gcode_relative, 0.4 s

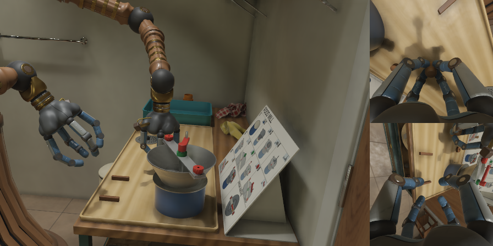R 511 -110 945, 59 18 -78, 72 -56 41, 60, tips 0 -39 179, 39 0 179, 0 40 179, -40 0 179. L 670 106 858, 0 0 -100, -96 -29 0, 17, tips 0 17 178, 19 0 178, 1 -19 178, -18 0 178. Base. Camera 957 -901 1337, -19 93 -31, 97 22 6

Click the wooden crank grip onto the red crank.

T1 G91 G1 X0.0 Y0.0 Z0.0 A0.0 B0.0 C0.0 S59.5
T2 G91 G1 X7.7 Y-7.5 Z85.6 A0.0 B0.0 C0.0 S1.5
T2 M100 (thumb) 0.0 -2.9 -0.8
T2 M100 (index) -3.3 -0.1 -1.7
T2 M100 (middle) -0.6 3.1 -1.5
T2 M100 (ring) 3.9 0.3 -2.6
